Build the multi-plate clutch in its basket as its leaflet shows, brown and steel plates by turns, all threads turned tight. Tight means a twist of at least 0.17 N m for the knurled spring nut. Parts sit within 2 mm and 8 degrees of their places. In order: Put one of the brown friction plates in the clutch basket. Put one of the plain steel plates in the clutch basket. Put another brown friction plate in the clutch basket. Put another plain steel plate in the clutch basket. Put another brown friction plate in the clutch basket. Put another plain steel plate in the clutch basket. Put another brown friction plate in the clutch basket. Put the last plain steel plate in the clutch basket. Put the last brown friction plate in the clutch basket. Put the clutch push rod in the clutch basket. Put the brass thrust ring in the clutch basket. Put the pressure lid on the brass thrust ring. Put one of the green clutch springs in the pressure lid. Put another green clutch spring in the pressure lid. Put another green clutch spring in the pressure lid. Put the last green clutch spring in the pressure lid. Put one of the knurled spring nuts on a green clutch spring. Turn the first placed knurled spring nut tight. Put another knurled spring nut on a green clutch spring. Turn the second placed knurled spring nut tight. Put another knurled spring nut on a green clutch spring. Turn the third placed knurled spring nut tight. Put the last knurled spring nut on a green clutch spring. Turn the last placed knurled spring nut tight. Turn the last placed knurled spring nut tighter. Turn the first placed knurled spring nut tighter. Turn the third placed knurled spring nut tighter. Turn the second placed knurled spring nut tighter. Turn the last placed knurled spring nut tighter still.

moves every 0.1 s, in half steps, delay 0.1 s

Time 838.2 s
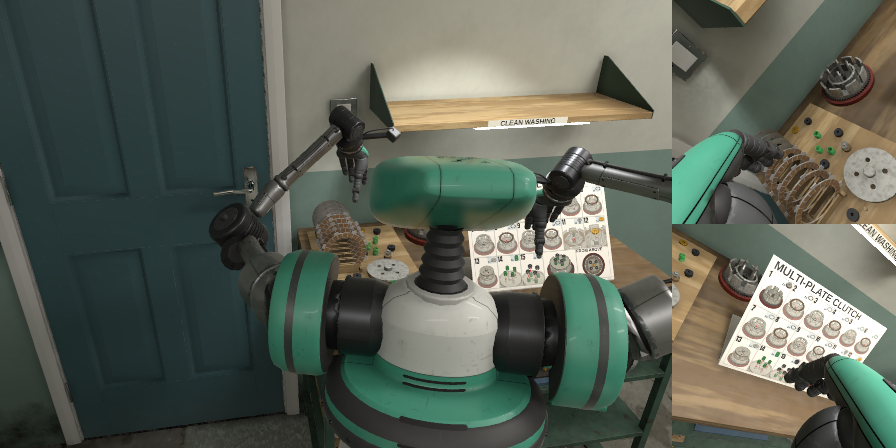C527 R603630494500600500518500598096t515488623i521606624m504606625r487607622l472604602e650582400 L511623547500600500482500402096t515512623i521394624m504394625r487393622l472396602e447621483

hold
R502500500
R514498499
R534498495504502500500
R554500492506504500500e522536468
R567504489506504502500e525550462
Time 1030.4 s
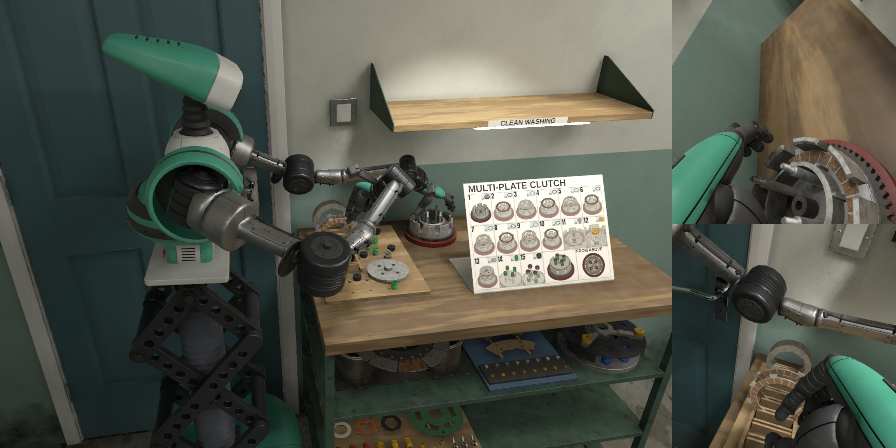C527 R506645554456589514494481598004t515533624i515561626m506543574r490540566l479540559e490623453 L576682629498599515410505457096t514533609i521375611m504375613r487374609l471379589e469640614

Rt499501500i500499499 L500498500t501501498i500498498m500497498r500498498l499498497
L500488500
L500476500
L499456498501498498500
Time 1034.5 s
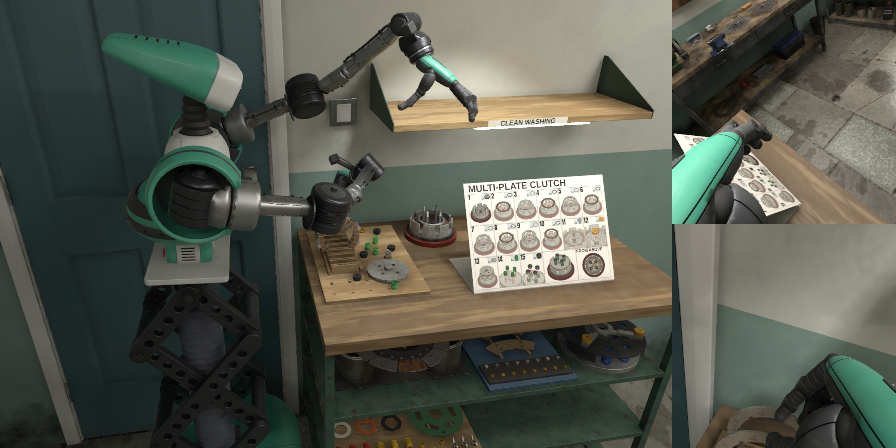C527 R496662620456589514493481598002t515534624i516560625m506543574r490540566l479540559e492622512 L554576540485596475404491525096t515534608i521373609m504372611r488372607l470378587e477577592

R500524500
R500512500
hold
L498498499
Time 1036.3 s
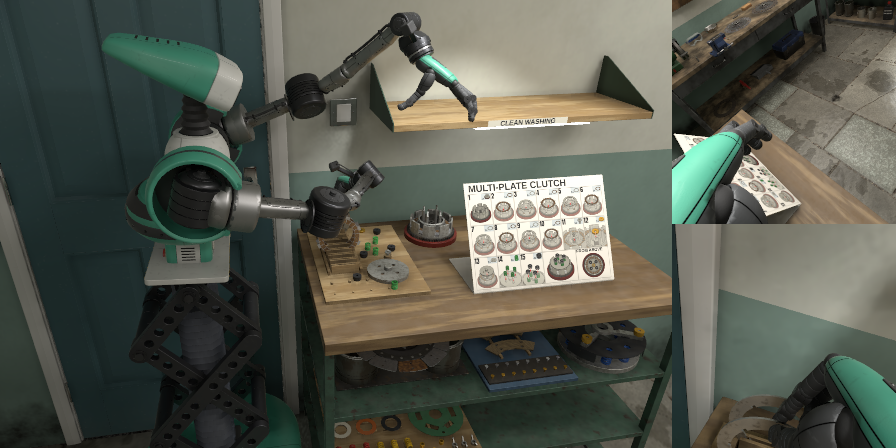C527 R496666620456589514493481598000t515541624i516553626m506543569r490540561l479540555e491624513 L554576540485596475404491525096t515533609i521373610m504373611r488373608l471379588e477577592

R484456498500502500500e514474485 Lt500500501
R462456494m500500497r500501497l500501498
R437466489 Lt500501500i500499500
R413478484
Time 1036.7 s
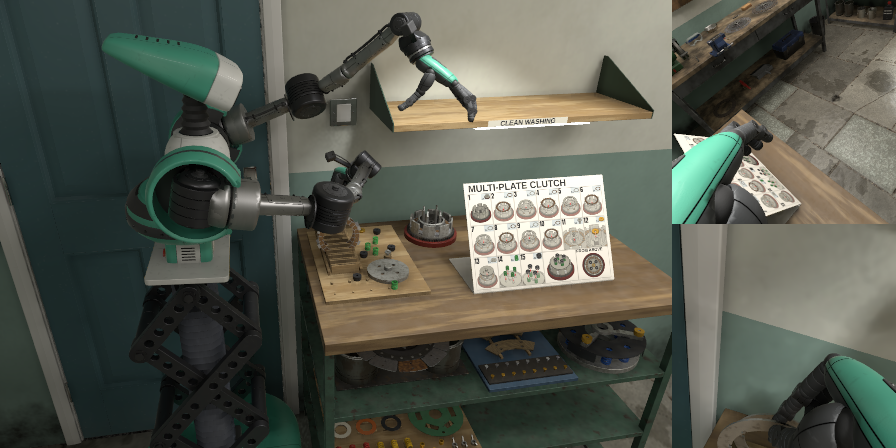C527 R492658620456589514494481598000t515541624i516553626m506543566r491540558l479540553e493620510 L554576540485596475404491525096t515533610i521374611m504373612r488373608l471380589e477577592

R401484483m500501498r499501499l500501499e515482467 Lt500500499
R400486478e514474471 L499502498498500499500
R411490469e513476468 L500508494494498498500
R440490448t502513495m500501499r500501499l500500499e514480450 L501526480482490497500e512538547
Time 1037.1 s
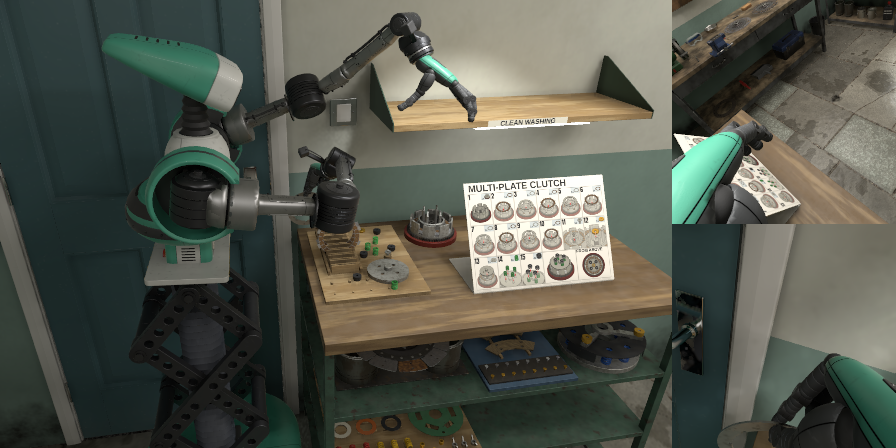C527 R473655616456589514494481598000t514541624i516553626m506544563r490542557l478542552e497616503 L554576539485596475404492525096t515533609i521373610m504373612r488373608l471380589e477577592

R469492423e514486427 L500550463468482495500
R499492400e511492401 L499574444454476495500
R515494386e503502385 L500588434442474492500
R523492380e494504380 L499596437438474493500
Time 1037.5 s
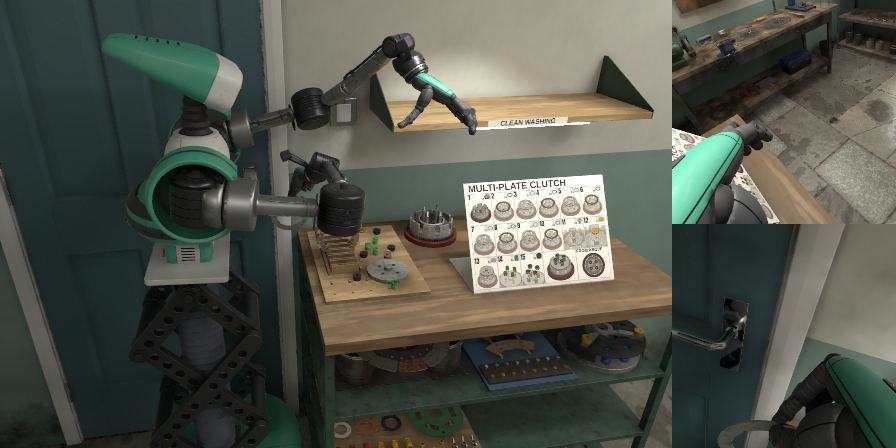C527 R465653601457589515494481598000t514541624i516553626m506545562r490542556l478542551e499612488 L554585532492589454401499515096t515533609i521373611m504373612r488373608l471380589e480591604

R523492380499498502500e483504381 L498598448437480495500
R521494381e472504382 L502604471435494494500
R522494384e461504385 L509612496435508494500
R523492388498502501500e452502389 L514616516438514493500
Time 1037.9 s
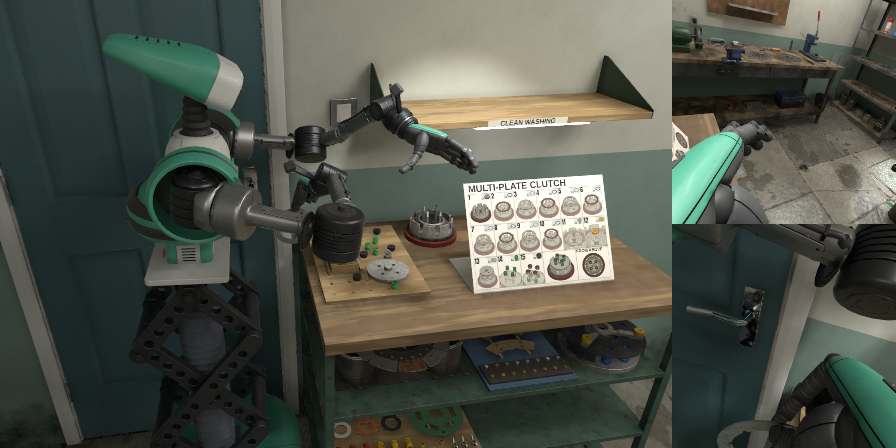C527 R469652580456589515494481598000t514541624i516553626m506545562r490542556l478542551e496613463 L555602520504564424400506500096t515533609i521373611m504373612r488373608l471380589e477620614

R526490393498506501500e444496395 L517610521440516494500
R531488396500516500500t503512496r500501500e431490396 L519604530445518495500
R535486398500526500500e418486398 L516596538452522499500
R548482408499530502500e418484413 L507578556467530505500
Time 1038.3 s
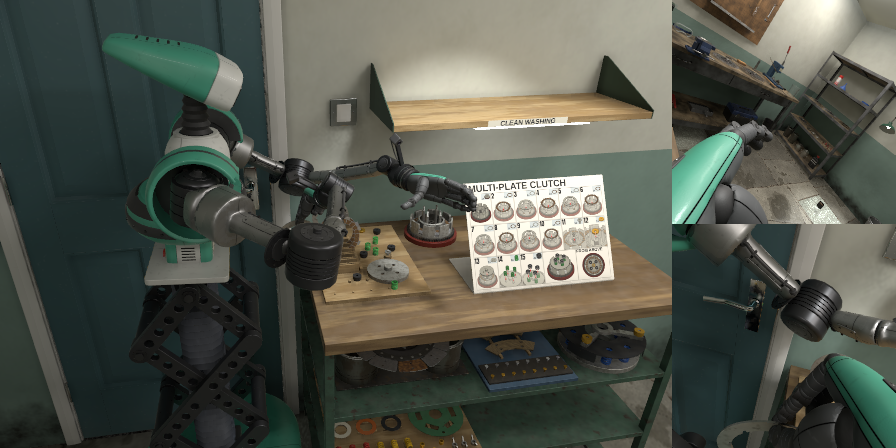C527 R474650554457589518500481598000t514541624i516553626m506545562r490543556l478542551e484612440 L558627523495522402401513508096t515533609i521373611m504373612r488373608l471380589e466645613

R568478428498530501500e437482441 L493552577484540512500
R591472455498528499500e468482472 L487524592498546514500
R607470482498524499500 L486512589506544516500
R616468495498522499500 L488504565509534513500
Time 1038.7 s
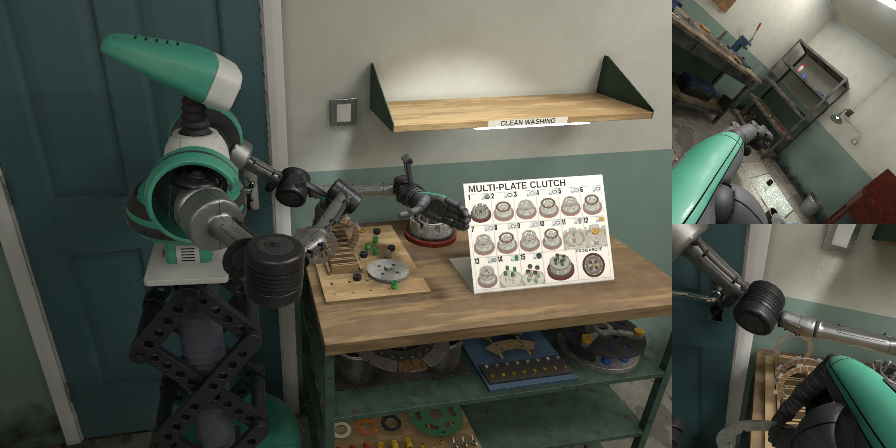C527 R487645539462589527522481596000t515541624i516553626m506545562r490543556l478542551e471608426 L556638538469506405405508532096t515533609i521373611m504373612r488373608l471379589e467646608

R616466499500522500500 L492500535507518506500
R615466497500522500500 L495498511504508501500
R615466499500520500500e533486530
R615466499498520499500
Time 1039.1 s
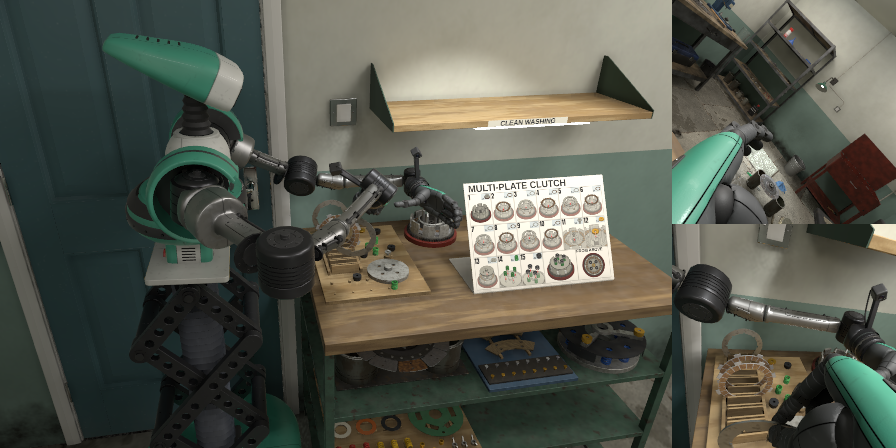C527 R511638538466588532537481591000t515541624i516553626m506545562r490543556l478542551e476608430 L554639547454507411411501546096t515533609i521373611m504373612r488373608l471379589e471639609

R616466501499522498500
R614468501501522498500
R610468499501522498500
R594472499499518498500e529484539 L500498500
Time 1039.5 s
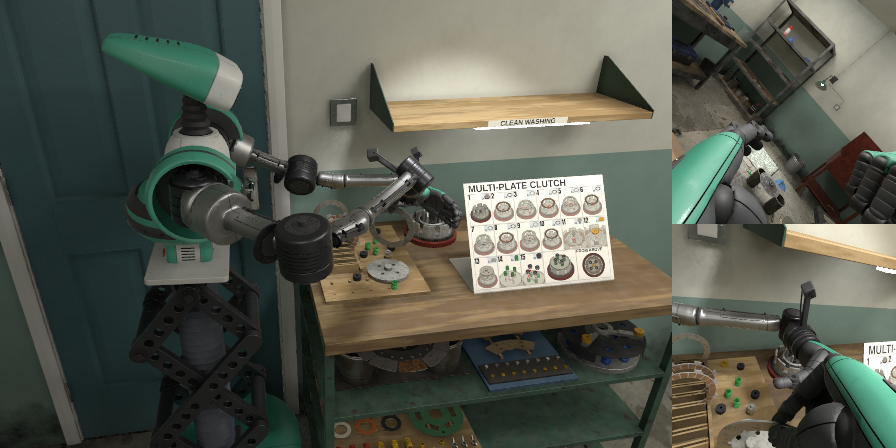C527 R536631538471588537550481585000t515541624i516553626m506545562r490543556l478542551e484605438 L554639547454507412411501547096t515533609i521373611m504373612r488373608l471379588e471638609

R566480500499514498500e522484531
R537488500
R515496500
hold
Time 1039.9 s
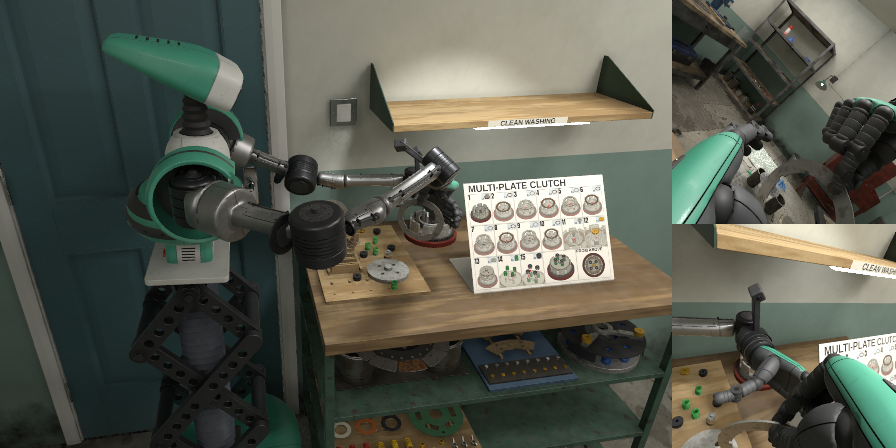C527 R551627538475589539558481580000t515541624i516553626m506545562r490543556l478542551e489603445 L554639547454507412412501547096t515533609i521373611m504373612r488373608l471379588e471639609

hold
R498498499500502500500
hold
hold
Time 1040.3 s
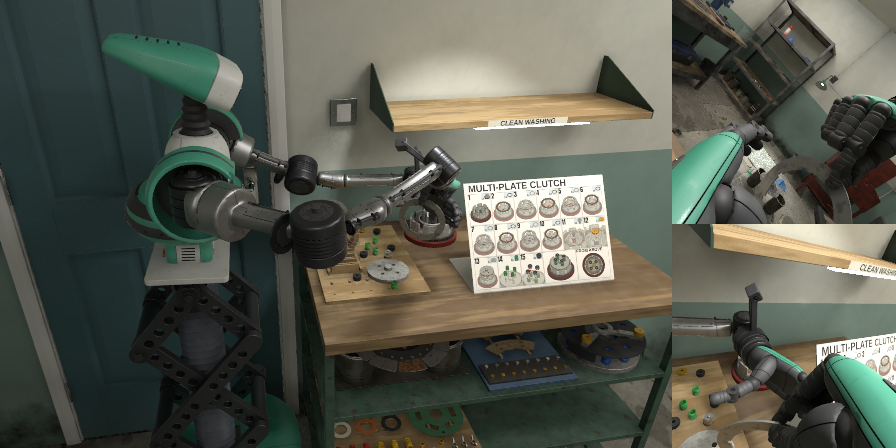C527 R551627538475589539558481579000t515541624i516553626m506545562r490543556l478542551e489603445 L554639547454507412411501547096t515533609i521373611m504373612r488373608l471379588e471638609

hold
L494504492498496501500
L488506482495490503500
L482510474493486504500
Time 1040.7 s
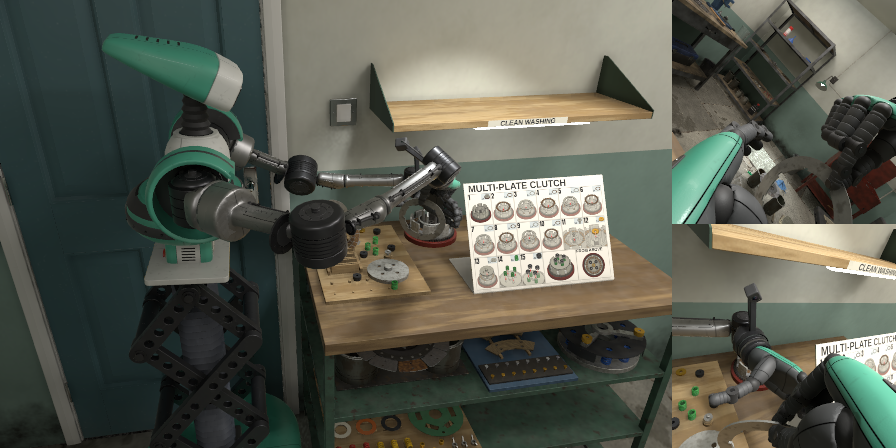C527 R551627538475589539558481579000t515541624i516553626m506545562r490543556l478542551e489603445 L554639547455507411411501546096t515533609i521373611m504373612r488373608l471379588e471640609

L478508469491484504500
L477506464493488502500
L481504466
L487502473
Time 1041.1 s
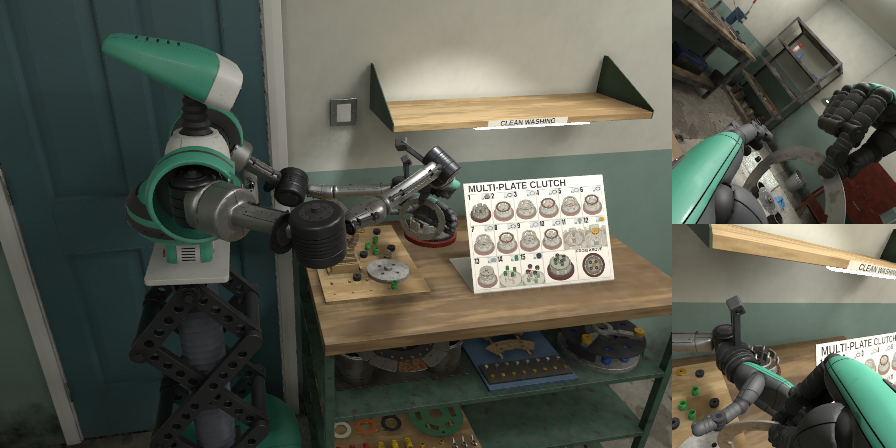C527 R551627538475589539558481579000t515541624i516553626m506545562r490543556l478542551e489603445 L550641540463501407407501537096t515533609i521373611m504373612r488373608l470378588e463650611

L491500481
L494500490
hold
L500500500
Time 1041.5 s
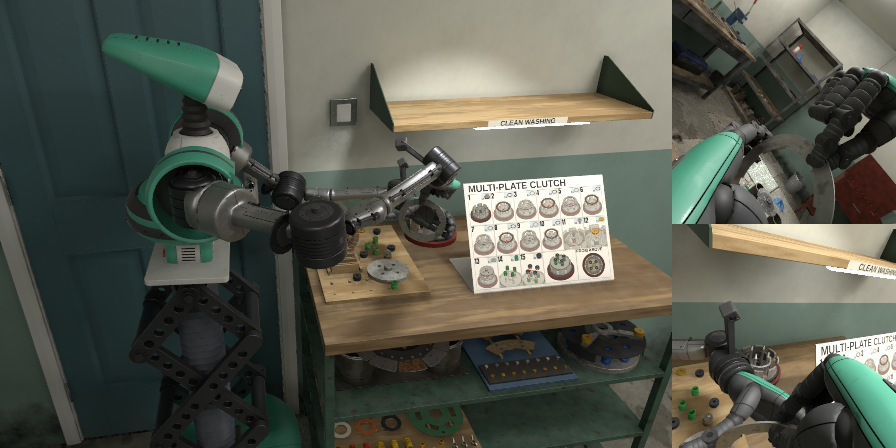C527 R551627538475589539558481579000t515541624i516553626m506545562r490543556l478542551e489603445 L548641536464501407407501536096t515533609i521373611m504373612r488373608l470378588e462652610

hold
Lt500499502i500505504m500503503r500503502l501503504
Lt500493506i500511508m500509507r500509507l501508508
Lt500489508i500515510m500513509r500512509l501511510
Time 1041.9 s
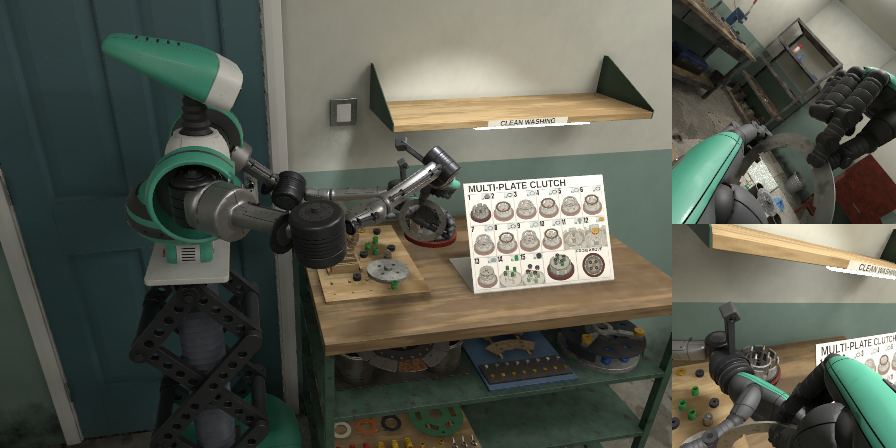C527 R551627538475589539558481579000t515541624i516553626m506545562r490543556l478542551e489603445 L548641536464501407407501536096t515533610i521374612m504374613r488374608l471379588e462652610

Lt500496504i500501500m500513508r500512508l501510508
Lt500501499i500501500m500498498r500504503l500502502
Lt500502498i500502500m500494495
Lt500496501i500507504m500498498r500502501l500501501
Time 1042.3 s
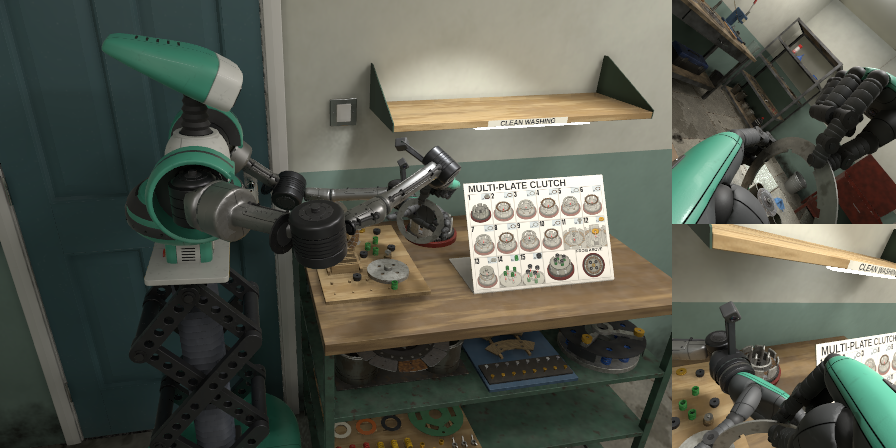C527 R551627538475589539558481579000t515541624i516553626m506545562r490543556l478542551e489603445 L548641536464501407407501536096t515527615i521381616m504386621r488387618l472390598e462652610

hold
hold
Lt500497501i500505502m500503501r500503502l500503502
Lt499498501i500505502m500502501
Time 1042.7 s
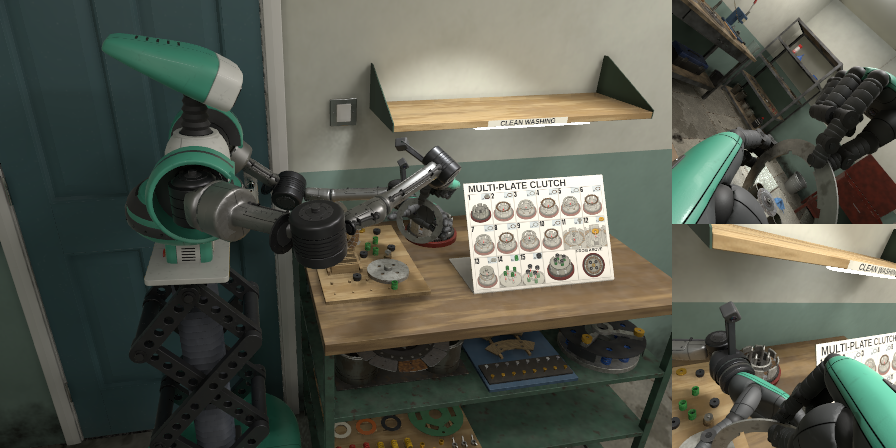C527 R551627538475589539558481579000t515541624i516553626m506545562r490543556l478542551e489603445 L548641536464501407407501536096t516524616i521386619m504384619r488388619l472391599e462652610

Lm500502501
Lm500501501r500501501
Lt500499501i500505502m500501501r500501500l500501501
hold
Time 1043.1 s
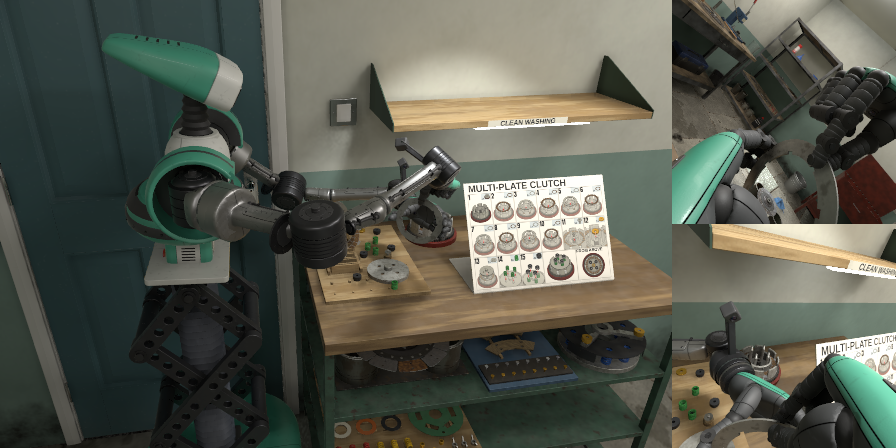C527 R551627538475589539558481579000t515541624i516553626m506545562r490543556l478542551e489603445 L548641536464501407407501536096t515522617i521387620m504387620r488391621l472393601e462652610

Lm500501501r500501500
Lt500498501
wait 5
Lt499500500i500503501
Lt501500500i500500501
Lt500501499i500499499m500499499r500499499l500499499
Lt499502500i500499499m500498499r500498499l500498499
